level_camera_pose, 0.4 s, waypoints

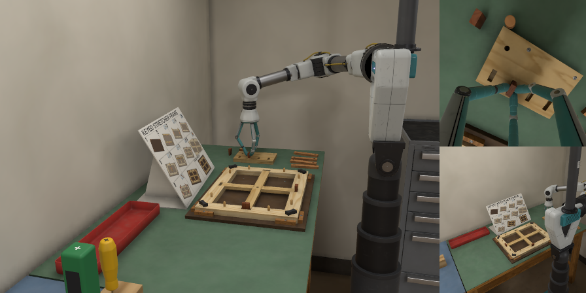R 123 518 1711, 1 100 0, 96 -1 -28, 7, tips 0 -13 199, 6 6 198, -7 6 198. Base. Camera 556, -1 27 96, 100 2 0
R531630678501600500596499472007t500500500i500500500m500500500 B500500500

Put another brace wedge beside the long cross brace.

R531624678500600500596500473000t500508497i495494498m504495498
